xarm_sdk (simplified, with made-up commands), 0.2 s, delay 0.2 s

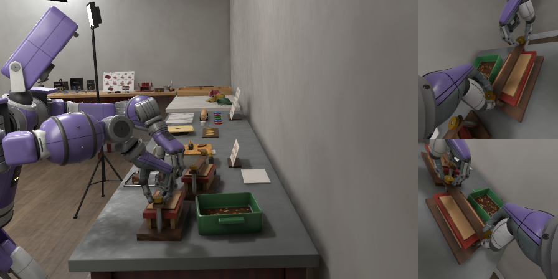R 533 -256 116, -1 1 -100, 92 39 -1, 17, tips 14 29 124, 23 58 125, 7 64 125, -11 43 55. L 550 -54 118, 0 0 -100, -78 63 0, 19, tips 14 -28 124, 23 -62 125, 6 -63 125, -11 -43 56. Base. Camera 678 -1327 490, 0 98 -20, 100 0 -3
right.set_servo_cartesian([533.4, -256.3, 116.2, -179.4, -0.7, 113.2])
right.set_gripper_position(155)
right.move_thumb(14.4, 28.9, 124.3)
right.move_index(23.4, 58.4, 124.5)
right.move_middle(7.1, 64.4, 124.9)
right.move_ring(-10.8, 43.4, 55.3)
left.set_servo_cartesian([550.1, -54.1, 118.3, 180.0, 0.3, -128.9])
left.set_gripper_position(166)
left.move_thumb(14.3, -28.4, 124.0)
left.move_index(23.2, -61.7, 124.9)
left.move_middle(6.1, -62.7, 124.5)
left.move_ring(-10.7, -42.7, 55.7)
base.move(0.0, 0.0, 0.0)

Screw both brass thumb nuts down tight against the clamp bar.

right.set_servo_cartesian([534.9, -257.3, 114.6, -179.3, -0.7, 112.7])
right.set_gripper_position(202)
right.move_thumb(14.2, 25.8, 124.5)
right.move_index(23.2, 62.0, 124.7)
right.move_middle(6.8, 66.6, 125.1)
right.move_ring(-10.8, 43.4, 55.2)
left.set_servo_cartesian([551.1, -54.4, 116.5, 179.9, 0.2, -128.9])
left.set_gripper_position(214)
left.move_thumb(14.1, -25.1, 124.2)
left.move_index(22.8, -64.2, 124.9)
left.move_middle(6.3, -65.2, 124.7)
left.move_ring(-10.8, -42.7, 55.6)
